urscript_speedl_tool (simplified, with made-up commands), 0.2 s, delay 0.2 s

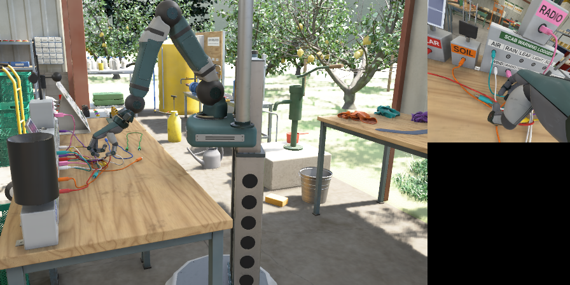R -409 418 1351, 1 94 -33, -100 1 1, 11, tips 17 29 106, 17 65 108, 6 43 74. Base. Camera 482, 0 25 97, 100 -1 0

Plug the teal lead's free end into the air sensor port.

speedl(in_tool([-0.001, 0.002, 0.012, 0.00, 0.00, 0.00]), a=5)
rq_move(227)
set_thumb([0.000, 0.000, 0.000])
set_index([0.000, 0.000, 0.000])
set_middle([0.000, 0.000, 0.000])
set_base([0.000, 0.000, 0.00])
